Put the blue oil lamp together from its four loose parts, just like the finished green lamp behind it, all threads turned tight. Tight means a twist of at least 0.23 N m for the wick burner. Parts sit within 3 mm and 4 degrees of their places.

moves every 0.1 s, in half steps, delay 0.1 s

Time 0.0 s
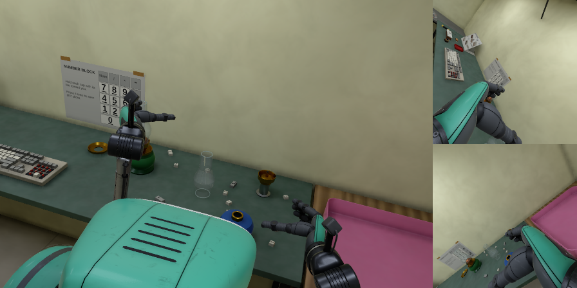C529 R549634414431521569571498571096t515488623i521606624m504606625r487607622l472604602e596687312 L467604471558513581582496442096t515512623i521394624m504394625r487393622l472396602e448682412

hold
R499492498e508482492 L499492498e521496493
R499474498e520448479 L497474495e554482478
R499456496502500499500e523422469 L498456493e570462463
R500448494e519414470 L500450494e570450457
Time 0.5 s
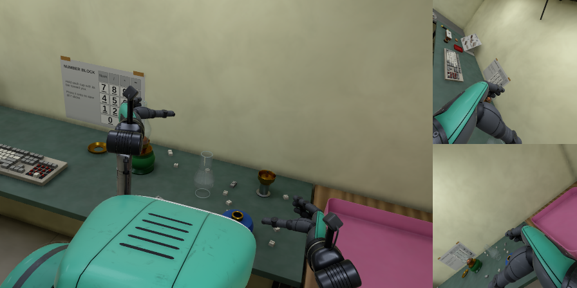C529 R549630414431521569571498571096t515488623i521606624m504606625r487607622l472604602e598682311 L467600471558512580581496442096t515512623i521394624m504394625r487393622l472396602e454680410

R501450496e513420477 L501452498e566446458
R501456502e509428482 L501458504e562446457
R503470505e504438478 L502472507e555454453
R503486503498500501500e501456480 L502490507e548468453
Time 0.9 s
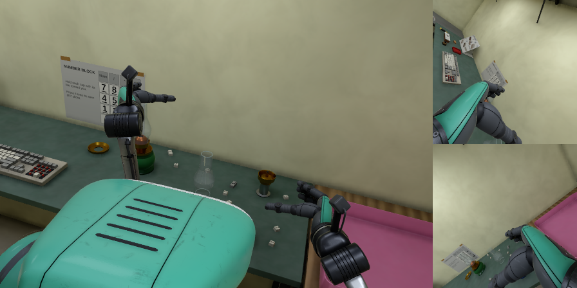C529 R549620413431521570571497571096t515488623i521606624m504606625r487607622l472604602e601664306 L467590471558512580581496442096t515512623i521394624m504394625r487393622l472396602e468667402

R502498501e501480488 L501500502e533486470
Re502496499 L502502501e515496490
R499502502
hold
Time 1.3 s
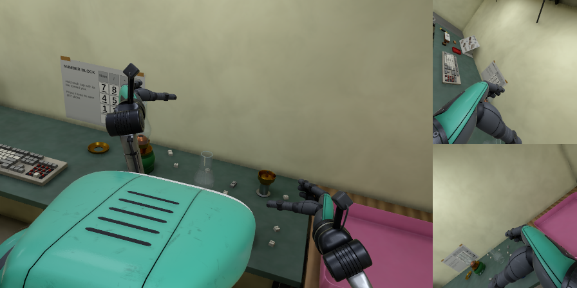C529 R549619413431521569571498571096t515488623i521606624m504606625r487607622l472604602e602658303 L467589471558512581581496442096t515512623i521394624m504394625r487393622l472396602e476664395

hold
R499496498 B501503497
B503510491
B507519482
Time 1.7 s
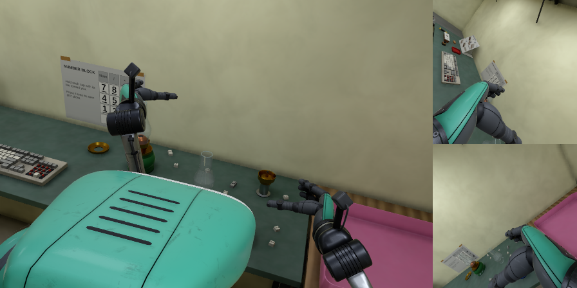C529 R550619413432521570571498570096t515488623i521606624m504606625r487607622l472604602e601658303 L468589472558512580581496442096t515512623i521394624m504394625r487393622l472396602e476664395

L492502506498500499500 B511529473
B515538465
B518545458
B521551452
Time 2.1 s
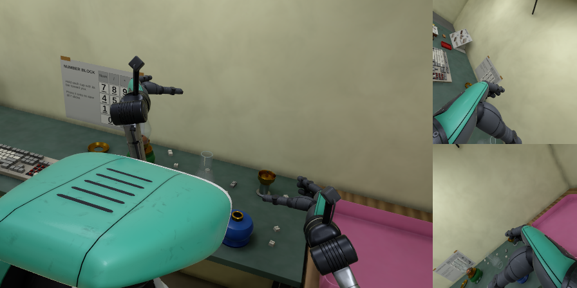C529 R548619418438521576577498564096t515488623i521606624m504606625r487607622l472604602e591658303 L472589483565513575576495435096t515512623i521394624m504394625r487393622l472396602e473663405

B523557448
B524560444
B525562442
B526562442
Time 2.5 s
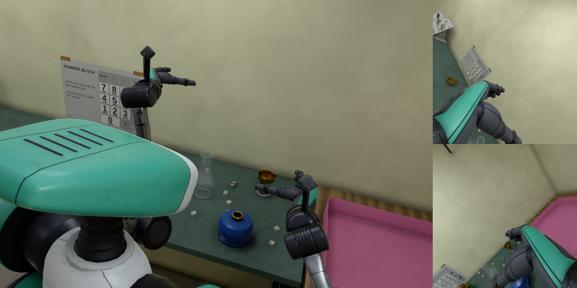C529 R546619426451521585586498550096t515488623i521606624m504606625r487607622l472604602e571658305 L481589503576513563564495423096t515512623i521394624m504394625r487393622l472396602e471663425

B525561443
L504500501 B524558445
B522553450
B519547456
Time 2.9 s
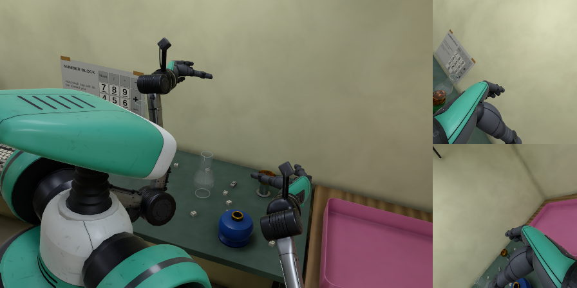C529 R546619435466521592594498535096t515488623i521606624m504606625r487607622l472604602e550658312 L495589522586513549550495414096t515512623i521394624m504394625r487393622l472396602e471663447

B516541462
B513533469
B509523478
B504513488
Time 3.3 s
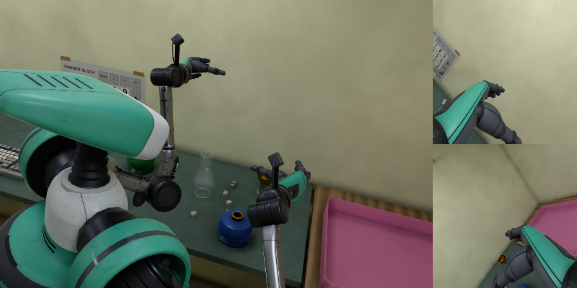C529 R547619441475522594597498526096t515488623i521606624m504606625r487607622l472604602e537658318 L505590532591513541541495409096t515512623i521394624m504394625r487393622l472396602e474663461

hold
hold
hold
hold
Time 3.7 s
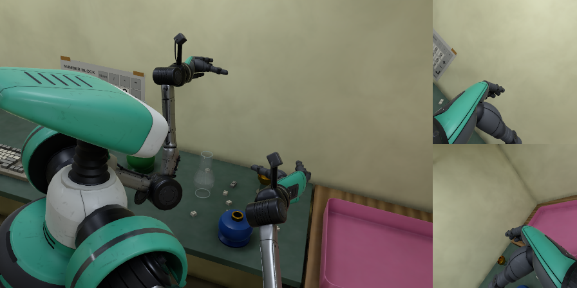C529 R547619441477521595597498524096t515488623i521606624m504606625r487607622l472604602e534658319 L507589533591513539539495408096t515512623i521394624m504394625r487393622l472396602e475663464

hold
hold
Li499500500m500513500r500505501
Li496500500m500539491r500528499l501515506
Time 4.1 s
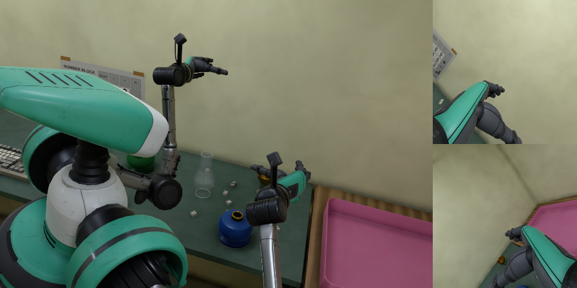C529 R547619441477521595597498524096t515488623i521606624m504606625r487607622l472604602e534658319 L507589534591513539540495408096t515512623i521394624m504394625r487393622l472396602e475663464

Li495500500m501556468r501560478l505546502
Li496500500m502545454r502557452l507562477
Lm502521461r505531448l506545454
Ll503516461
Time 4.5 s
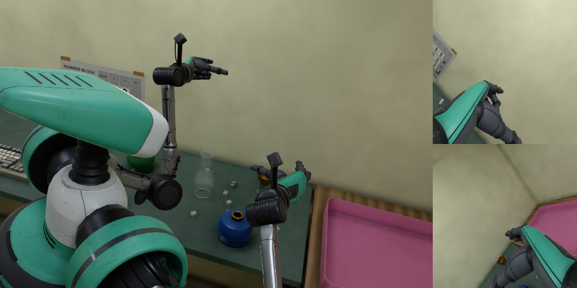C529 R547619441477521595597498524096t515488623i521606624m504606625r487607622l472604602e534658319 L507589533591513539540495408074t515512623i516395624m505452594r489453598l475445602e475663464

Ll500501479
Ll501500496
Ri500501500 Ll501500497
Rt500495498i500507497m500503498r500501499
Rt499487494i500513493m500511494r500507496l500503498
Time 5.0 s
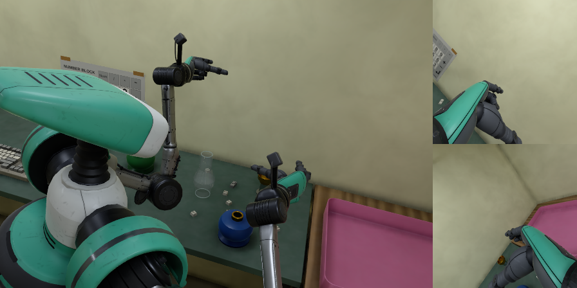C529 R547619441477521595597498524096t515488623i521606624m504606625r487607622l472604602e534658319 L507589533591513539540495408072t515512623i516395624m506457575r490459566l479462562e475663464

Rt498481488i500520487m500517489r500511493l499509493
Rt499482487i500519486m500516488r500519487l498517486
Rt500488489i500512489m500511491r500514490l498517484
Rt501495494i500506493m500508493r500509493
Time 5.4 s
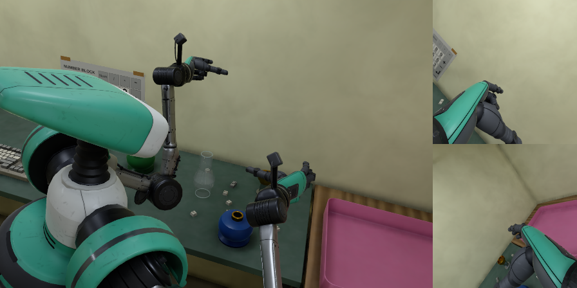C529 R547619441477521595597498524096t514469612i521624613m504622615r487619614l471612597e534658319 L507589533591513539540495408072t515512623i516395624m506457575r490459566l479461560e475663464

Rt501498497i500502497r500506495
Rl499504495
R500500500l499503496 L496500501
R499506502 L489506503e490508512
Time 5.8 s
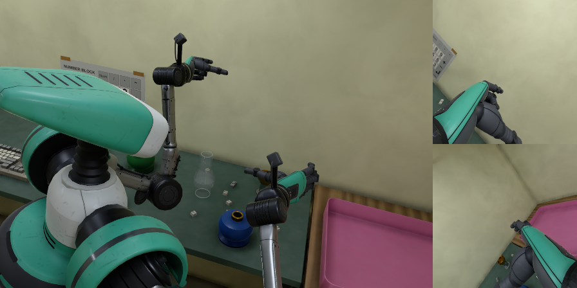C529 R547619441477521595597498524096t515464606i521630607m504630608r487630605l470623586e534658319 L507589533591513539540495408072t515512623i516395624m506457575r490459566l479461560e475663464

R501514502498498499500 L476514510499498504500e478516527
R503526505 L455524519498498506500e462524548
R508538508496496499500 L434534527496496507500e443530563
R513554514494494498500 L420540534495496511500e423534574
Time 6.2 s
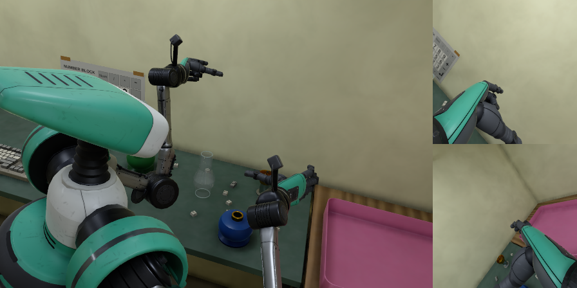C529 R548622442476522595597498525096t515464606i521630607m504630608r487631605l470623585e533659318 L502592535591515540541496409072t515512623i516395624m506457575r490459566l479461560e470666469

R519562516492492498500 L413540536494496513500e408530576
R520568516492490498500 L411542536494496513500e400528568
R519570516490490497500 L413542536494494513500e417524545
R515572514490490497500 L414544534494494515500e442520521
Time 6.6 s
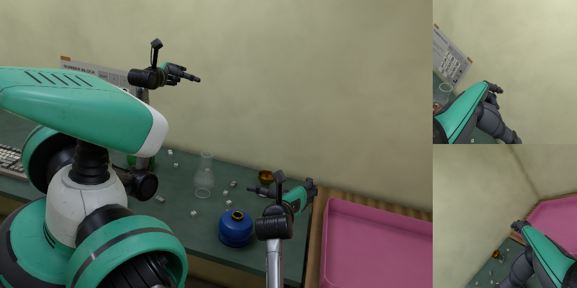C529 R551636445471527592595498531096t515464606i521630607m504630608r487631605l470623586e531660317 L483602543587524542544496410072t515512623i516395624m506457575r490459566l479461560e451674485

R508572515490490497500 L416548533494494515500
R502572515490490497500 L418550533492494514500e451520505
R498572516490490497500 L418552533491494516500e445520505
R496572515488490497500 L418554535491492516500e450518501
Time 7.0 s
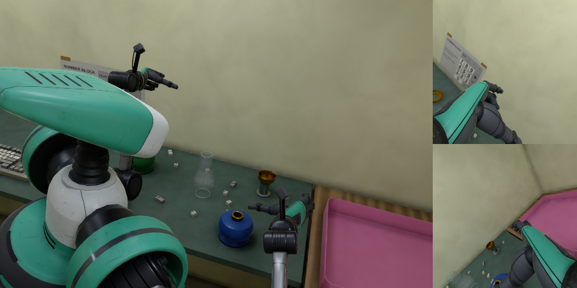C529 R553652448465534587592499538096t515464606i521630607m504630608r487631605l470623586e531661317 L465613551582535544548496413072t515512623i516395624m506457575r490459566l479461560e439678487

R496572515488488497500 L418556533491492516500
R496572515491488495500 L421556532491492516500
R496572515491490495500 L423558531491492516500
R496572515490490497500 L425560531491492516500
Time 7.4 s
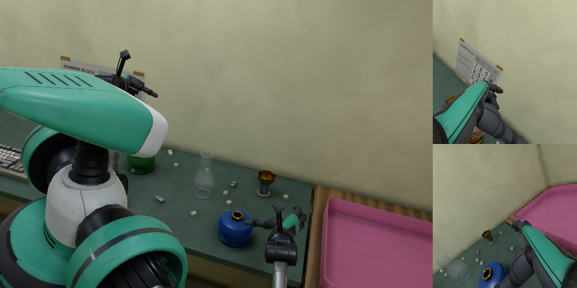C529 R552668452458541581589499546096t515464606i521630607m504630608r487631605l470623586e531663319 L447625558575548546553497415072t515512623i516395624m506457575r490459566l479461560e430682486

R496570515491492495500 L425562531491492516500
R496566513493492496500 L425562531492492514500
R497558512495494496500 L425564531490492514500
R502544509494496498500 L427566530489492516500
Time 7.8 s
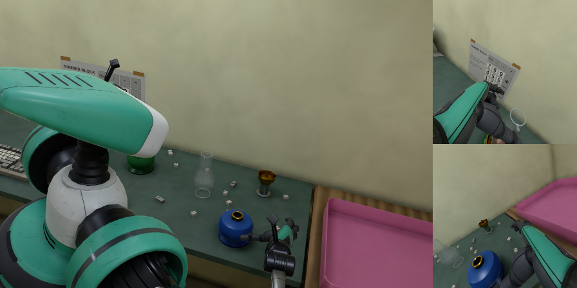C529 R550684455454547575585500553096t515464606i521630607m504630608r487631605l470623586e532665323 L430639565567559546558498418072t515512623i516395624m506457575r490459566l479461560e423686483

R500530506496496499500 L430568528489492516500
R501518502 L430568528492492514500
R499510502 L432570529492492512500
R500504500 L432572527490492512500e469508483
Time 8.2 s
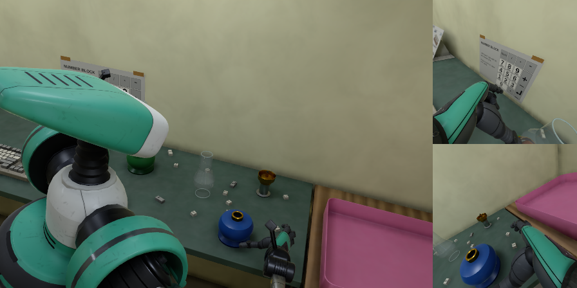C529 R550691456452550572584500555096t515464606i521630607m504630608r487631605l470623586e532666325 L416652571559568545562499421072t515512623i516395624m506457575r490459566l479461560e416688480

L434574527490494512500
L436574528492494512500
L438576528492494512500
L439578527493494510500
